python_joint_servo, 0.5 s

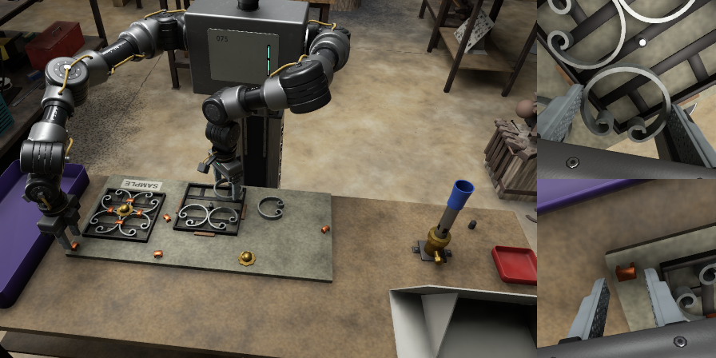R joints 92 26 -116 48 -71 18 24, 656 -379 921, 1 0 -100, -100 -2 -1, 38. L joints 102 -3 -113 109 -64 4 -22, 406 -2 946, 0 0 -100, -68 -73 0, 86. Torso joints 782. Base. Camera 1251 243 1798, -72 -10 -68, -16 99 2
right.servo_j([1.600, 0.452, -2.033, 0.838, -1.240, 0.313, 0.417])
right.gripper.move(0.038)
left.servo_j([1.775, -0.060, -1.976, 1.899, -1.112, 0.064, -0.386])
left.gripper.move(0.086)
torso.move(0.782)
base.move(0.000, 0.000, 0.000)

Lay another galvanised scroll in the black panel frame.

left.servo_j([1.740, -0.080, -1.999, 1.881, -1.100, 0.031, -0.368])
left.gripper.move(0.075)
